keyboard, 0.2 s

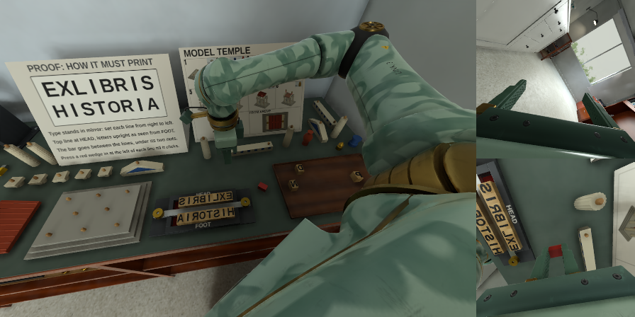R -31 354 295, 2 100 0, -14 0 99, 24. L -198 711 -539, 28 8 -96, -65 -71 -25, 110. Base. Head -38 51. Camera 1232, 0 78 63, 100 0 0

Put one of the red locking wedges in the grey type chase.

R> a39 s44 x24
